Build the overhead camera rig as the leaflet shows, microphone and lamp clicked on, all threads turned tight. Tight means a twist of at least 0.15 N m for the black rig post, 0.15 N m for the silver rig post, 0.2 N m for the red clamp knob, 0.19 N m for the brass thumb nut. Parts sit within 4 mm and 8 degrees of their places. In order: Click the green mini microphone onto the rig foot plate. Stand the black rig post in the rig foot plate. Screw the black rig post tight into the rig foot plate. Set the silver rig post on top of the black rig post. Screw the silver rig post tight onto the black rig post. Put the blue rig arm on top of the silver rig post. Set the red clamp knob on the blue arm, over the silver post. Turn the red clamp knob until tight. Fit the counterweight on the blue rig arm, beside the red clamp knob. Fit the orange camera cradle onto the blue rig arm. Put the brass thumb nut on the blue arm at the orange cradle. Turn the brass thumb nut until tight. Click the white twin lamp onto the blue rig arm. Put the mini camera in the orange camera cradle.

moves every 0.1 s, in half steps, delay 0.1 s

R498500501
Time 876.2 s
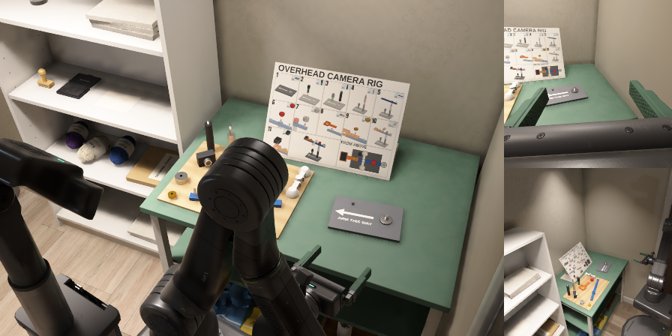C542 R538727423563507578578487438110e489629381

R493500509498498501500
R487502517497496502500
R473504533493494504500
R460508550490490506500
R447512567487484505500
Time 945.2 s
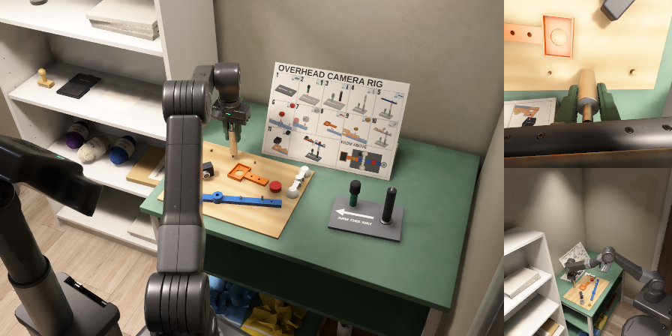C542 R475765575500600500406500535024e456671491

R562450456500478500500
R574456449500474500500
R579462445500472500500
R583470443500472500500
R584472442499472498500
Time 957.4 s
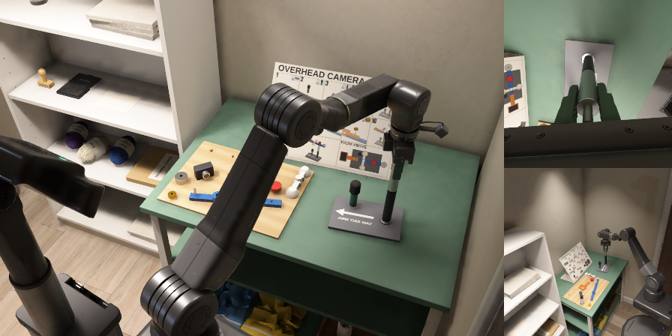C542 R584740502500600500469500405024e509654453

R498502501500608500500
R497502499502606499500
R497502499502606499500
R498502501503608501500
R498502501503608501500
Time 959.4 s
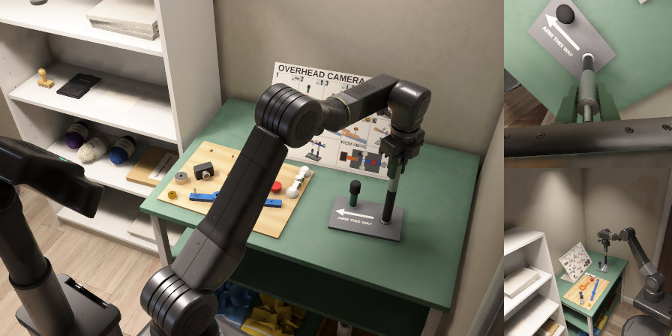C542 R584740502500600500592500540024e509654454

R498502501501608497500
R499502498502608499500
R499502498502600499500
R498502501500562500500
R498502501499522498500
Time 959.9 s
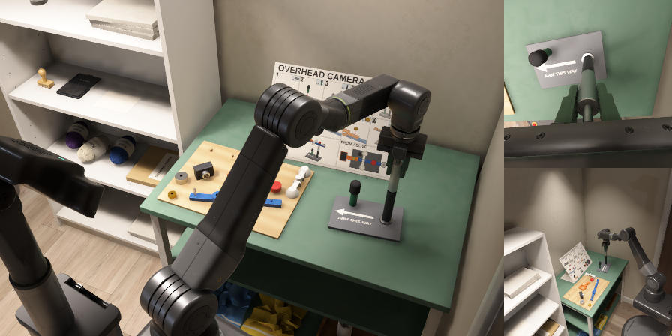C542 R584740502500600500586500449024e509654454

hold
hold
R497502499500500500512
hold
hold
hold
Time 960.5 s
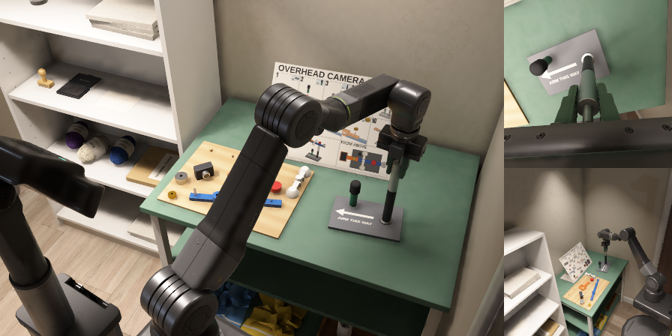C542 R583740502500600500584500445036e509654454

R499500498502492499500
R499498498502454499500
R499496498499416498500
R497498499499398498500
R497498499500392500500
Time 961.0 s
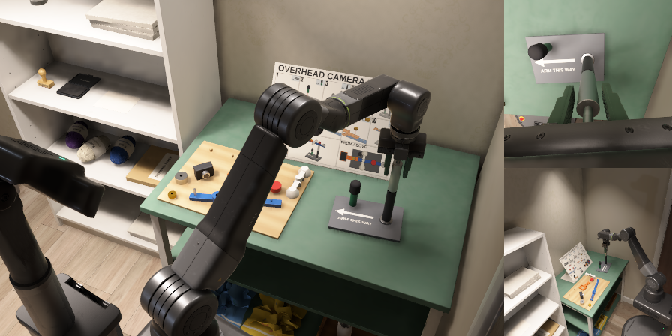C542 R584740502501600500599499484036e509654453

R499498498500392500500
R499498498499394498500
R497498499499394498500
R497498499500392500500
R499498498500392500500
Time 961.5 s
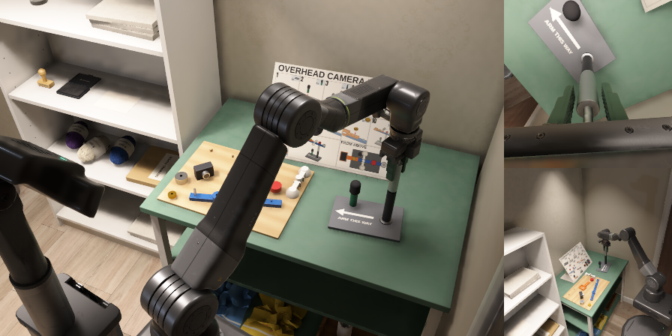C542 R583740502501600500567499574036e509654453

R499498498500392500500
R497498499499394498500
R497498499499394498500
R497498499497392499500
R499496498498392501500
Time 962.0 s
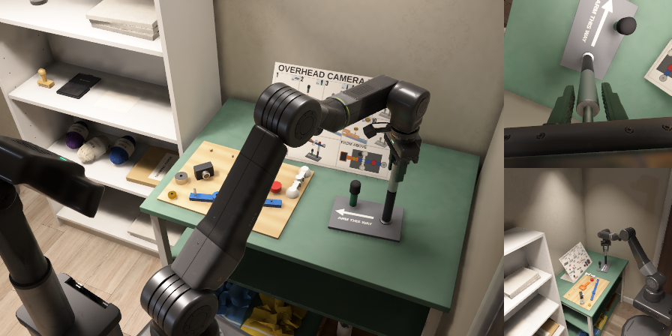C542 R584740502501600500473500596036e509653453

R498498501500394500500
R497498499500394500500
R497498499499392498500
R499498498499392498500
R497498499500392500500
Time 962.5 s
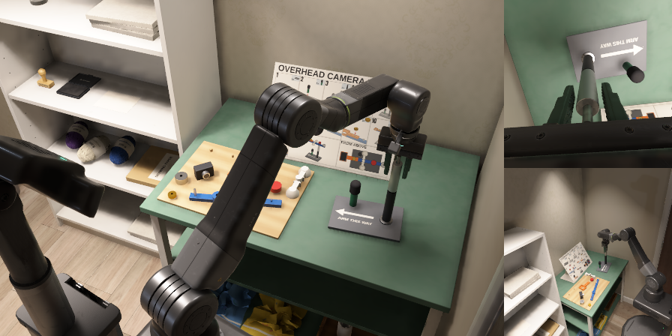C542 R584740502501600500402501520036e509654453

R497498499500394500500
R499498498500394500500
R499498498499392498500
R497498499499392498500
R497498499500394500500
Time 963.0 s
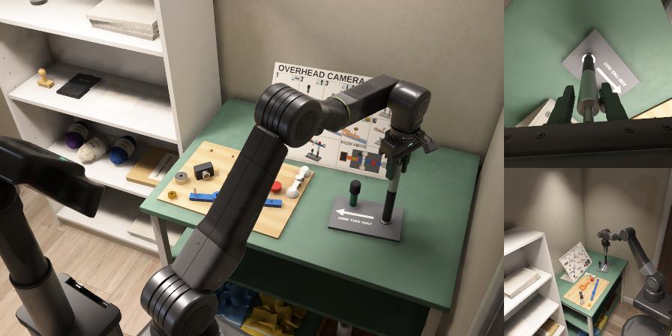C542 R584740502501600500430501428036e509654453

R499498498500394500500
R499498498499392498500
R497498499499392498500
R497498499500400500500
R497498499500438500500
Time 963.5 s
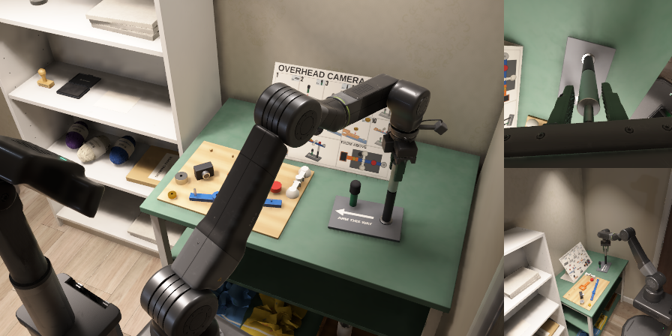C542 R584740502501600500521500402036e509654453

R497498499500478500500
hold
R499498498500500500464
hold
hold
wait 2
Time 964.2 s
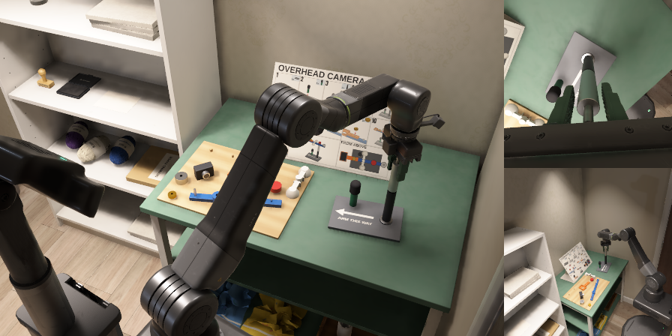C542 R584740502500600500530500405024e509654453

hold
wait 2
R497500499500544500500
R497500499500590500500
R497502499502606499500
R497502499502606499500
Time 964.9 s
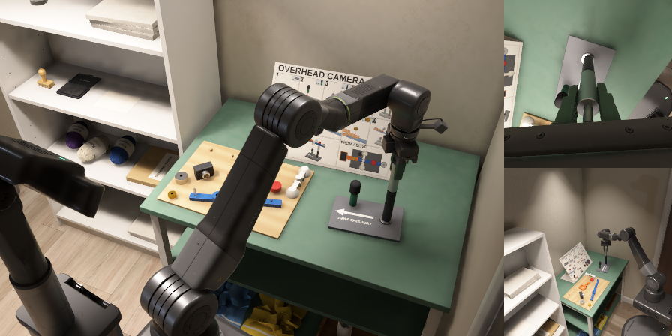C542 R584740502500600500499500400024e509654453

R498502501500606500500
R498502501502608499500
R498502501502608499500
R498502501502608499500
R498502501502606499500
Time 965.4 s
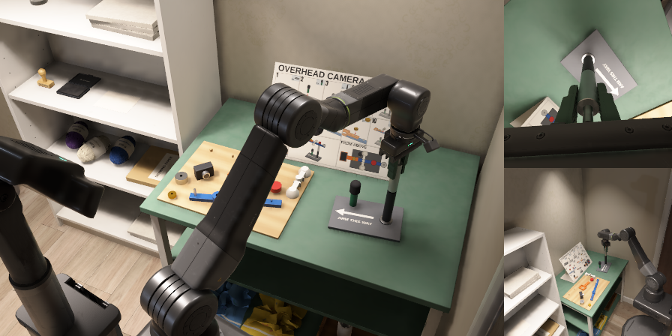C542 R584740502500600500410500456024e509654454

R498502501502606499500
R498502501502608499500
R498502501502608499500
R498502501502608499500
R498502501502608499500
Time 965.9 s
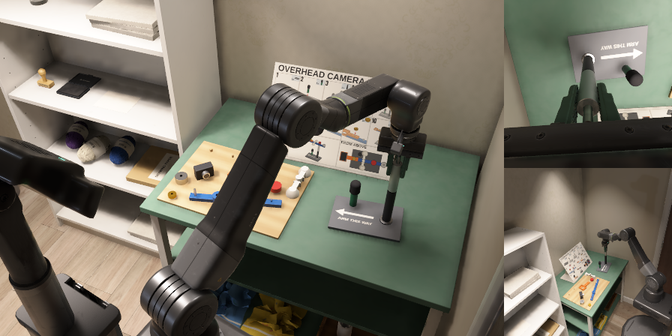C542 R583740502500600499414500551024e509654454

R498502501502606499500
R498502501502606499500
R500502500502608499500
R500502500502608499500
R500502500502606499500
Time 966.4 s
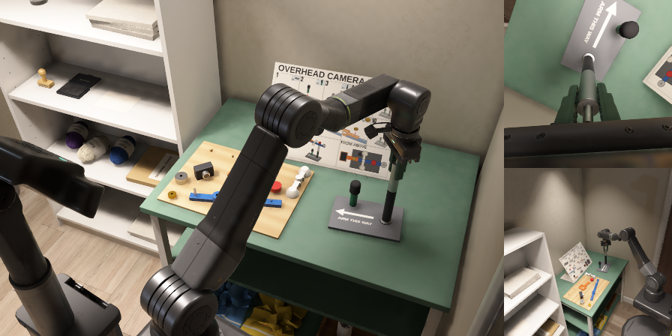C542 R583740502500600500497500600024e509654454

R498502501501606497500
R498502501501608497500
R500502500502608499500
R500502500502608499500
R500502500501608497500
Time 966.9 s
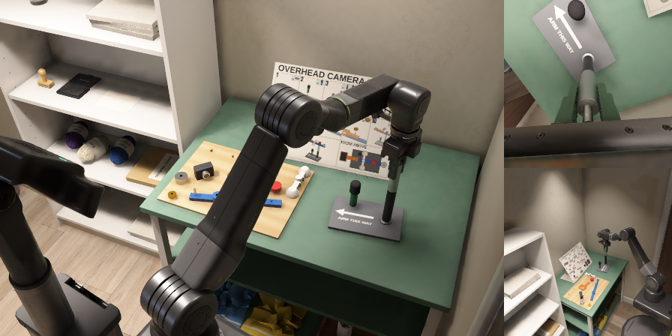C542 R584740502500600500576500565024e509654454

R498502501501606497500
R499502498502606499500
R499502498502608499500
R498502501500600500500
R498502501500562500500
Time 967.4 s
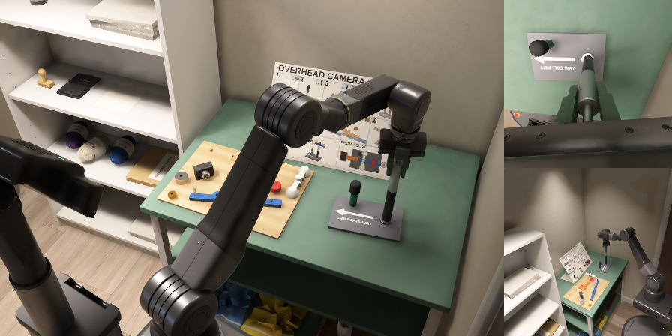C542 R584740502500600500593500462024e509654454

R497502499502524499500
hold
hold
R498502501500498500512
hold
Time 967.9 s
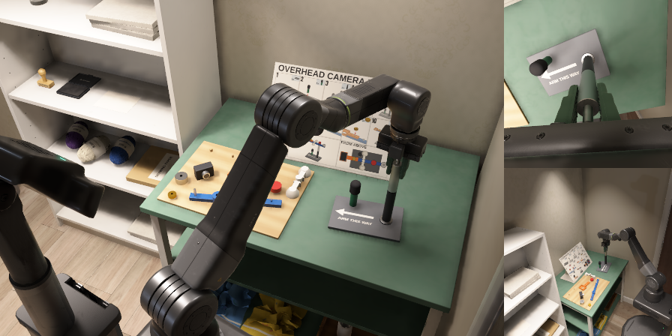C542 R584740502500600500584500445024e509654454

hold
hold
R499500498
hold
R498498497500492500500
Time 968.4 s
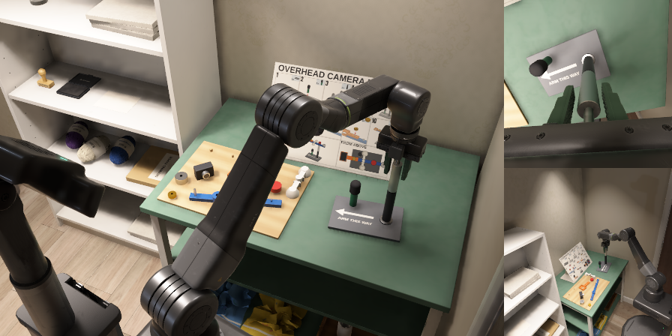C542 R584741502500600500584500446036e509654454

R497498499499456498500
R497498499499416498500
R497498499500396500500
R499498498500394500500
R499498498500394500500
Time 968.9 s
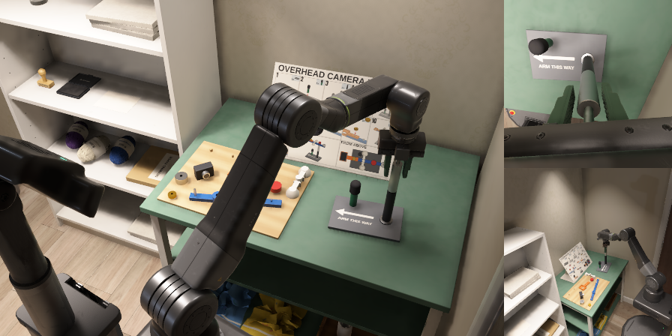C542 R584741502500600500600500505036e509654454

R497498499500392500500
R497498499500392500500
R497498499500392500500
R497498499500394500500
R499498498499394498500
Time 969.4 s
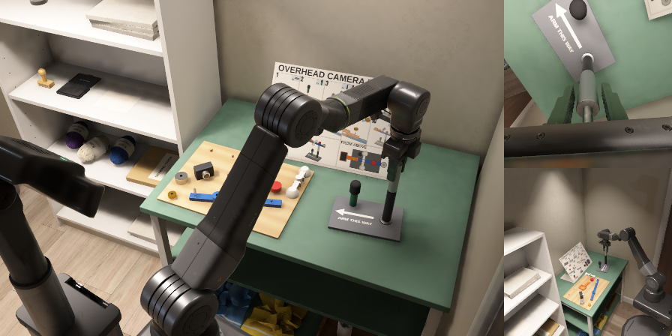C542 R583741502500600500550500587036e509654454

R499498498499392498500
R497498499500392500500
R497498499500394500500
R499498498500394500500
R497498499499392498500
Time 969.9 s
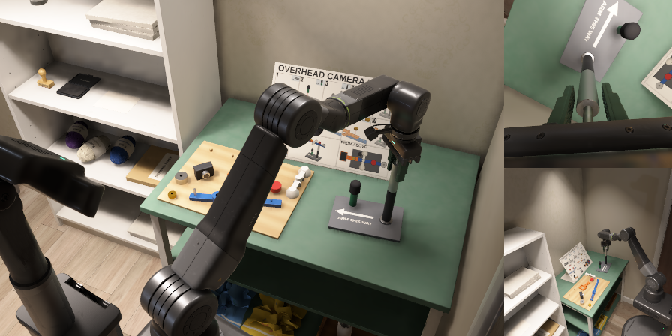C542 R584741502501600501455500589036e509654453

R497498499499392498500
R497498499500392500500
R499498498500394500500
R499498498499394498500
R497498499499392498500
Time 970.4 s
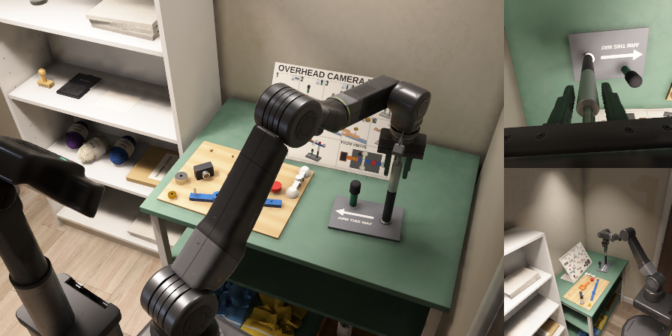C542 R584741502500600501401500510036e509654453

R498498501499392498500
R498498501500392500500
R497498499500394500500
R498498497499394498500
R499498498499392498500
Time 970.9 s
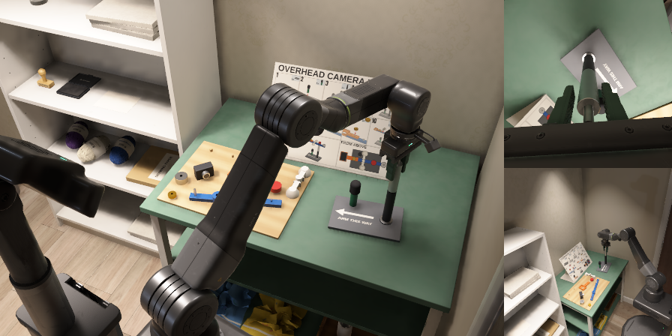C542 R584741502500600501438501422036e509654453

R497498499500392500500
R497498499500394500500
R499496498499400498500
R497498499499436498500
R497498499
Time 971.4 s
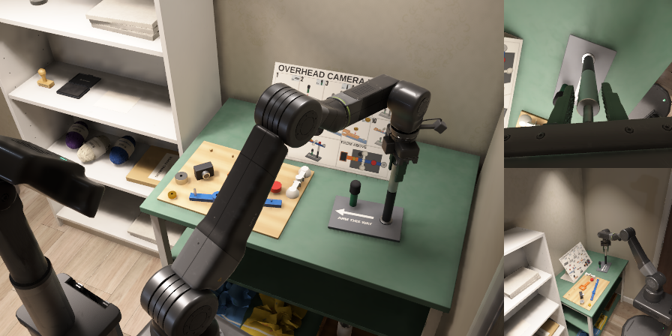C542 R584740502501600500527500404036e509654454

hold
R499498498500500500464
hold
hold
hold
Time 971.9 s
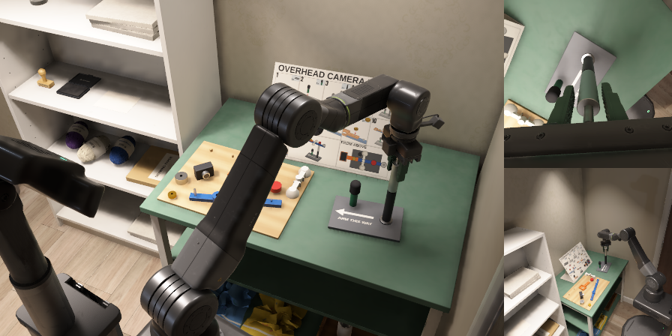C542 R584740502501600500531500405032e509654454

hold
hold
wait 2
R497500499500544500500
R497500499500590500500
R497502499502606499500
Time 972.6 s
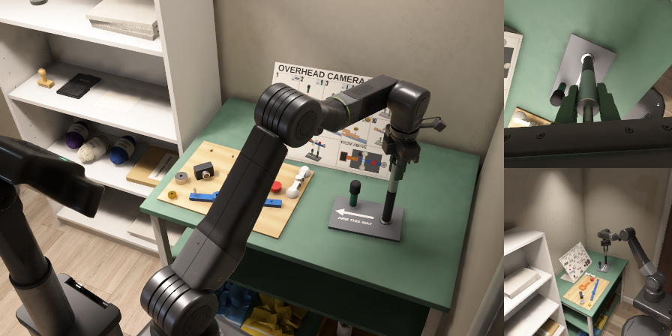C542 R584740502501600500509500400024e509654454

R498502501503606501500
R498502501503608501500
R498502501502608499500
R498502501502606499500
R498502501503606501500
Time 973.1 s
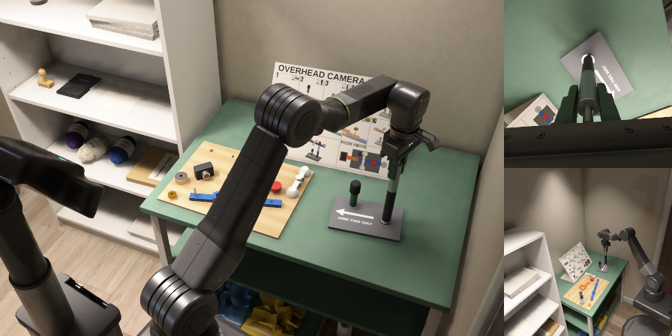C542 R584740502500600499416500446024e509654454

R498502501502608499500
R498502501502608499500
R498502501502608499500
R498502501502608499500
R498502501503606498500
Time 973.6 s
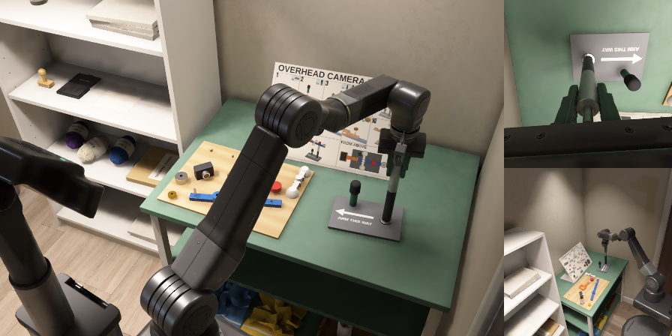C542 R584740502500600499406500533024e509654454

R498502501502606499500
R498502501502608499500
R498502501502608499500
R500502500502608499500
R500502500502606499500
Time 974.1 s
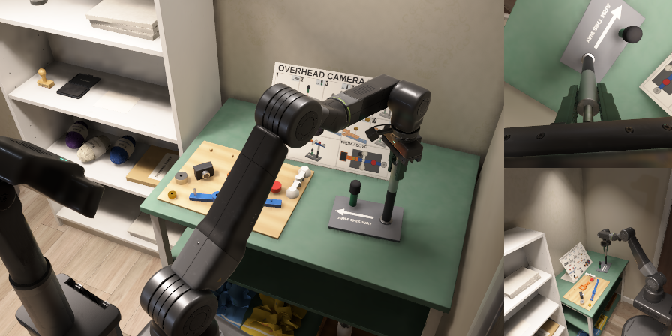C542 R583741502500600500486500599024e509654454

R498502501501606497500
R498502501501608497500
R500502500502608499500
R500502500501608497500
R498502501501608497500
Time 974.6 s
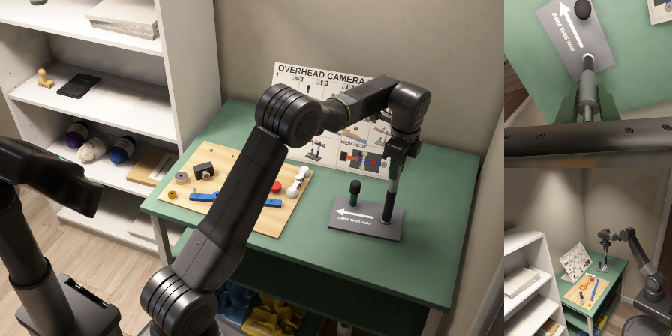C542 R584741502500600500569500572024e509654454

R500502500502606499500
R500502500502606499500
R497502499499608498500
R497502499499608498500
R497502499502600499500
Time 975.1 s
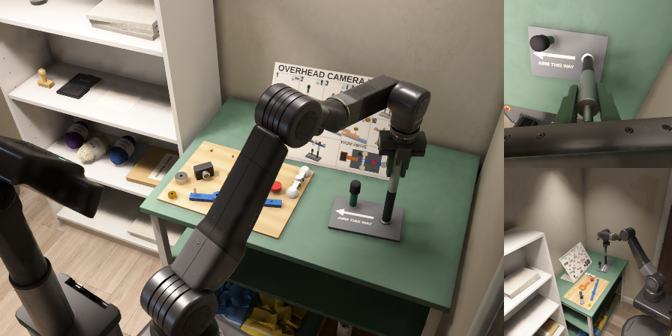C542 R584741502500600500596500471024e509654454

R497502499500562500500
R498502501500522500500
hold
hold
R497502499500500500512
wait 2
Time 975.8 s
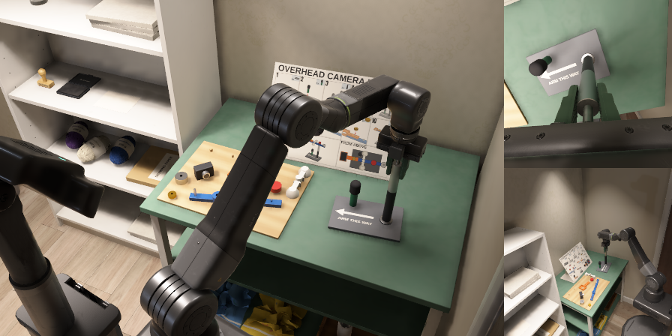C542 R584741502500600500584500446024e509654454

hold
hold
R499498498
R499498498502474499500
R499498498500430500500
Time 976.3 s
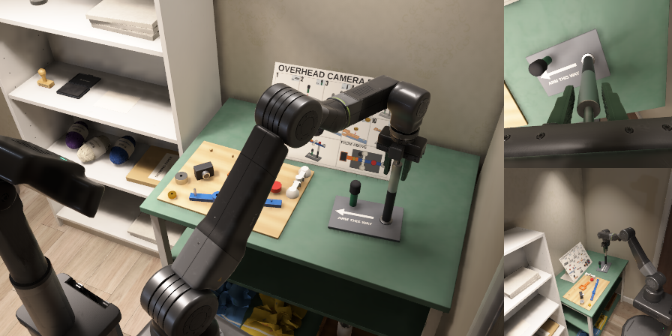C542 R584741502500600500585500448036e509654454

R497496499499400498500
R497498499499390498500
R497498499500390500500
R499498498500390500500
R499498498500388500500
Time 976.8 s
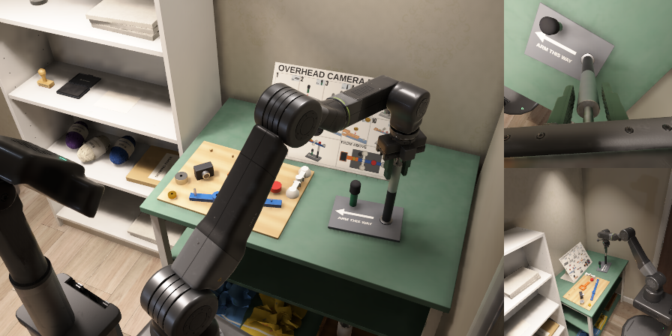C542 R584741502500600500589499547036e509654454

R497498499499388498500
R497498499499388498500
R497498499500388500500
R499498498500390500500
R499498498500390500500
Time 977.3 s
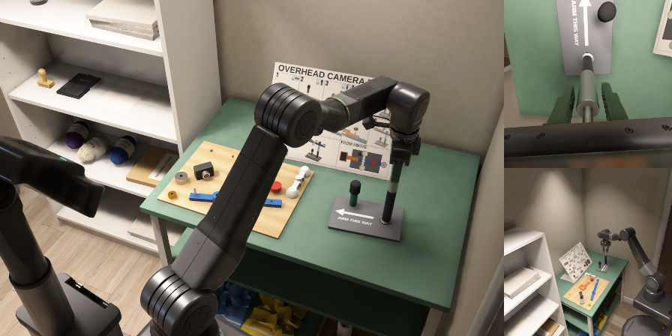C542 R584741502501600501505499600036e509654453

R497496499499388498500
R497498499499388498500
R497498499497390499500
R499498498498390501500
R498498501500388500500
